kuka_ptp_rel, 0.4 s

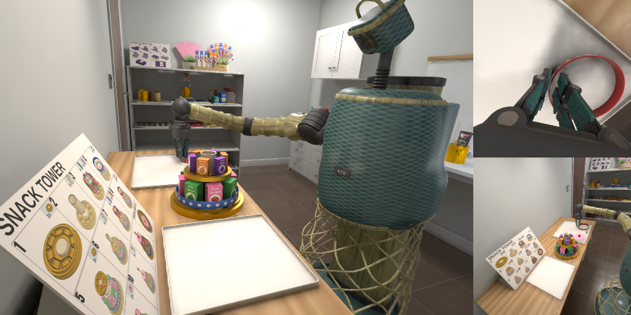R joints 140 104 54 111 -96 -106 -78, 485 -688 39, 0 0 -100, -100 4 0, 15. Torso joints 465. Camera 1007 442 400, -58 -76 -29, -80 60 5

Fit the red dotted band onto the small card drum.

PTP_REL {A1 -0.20, A2 -0.08, A3 -0.27, A4 0.38, A5 -0.17, A6 0.37, A7 0.43}
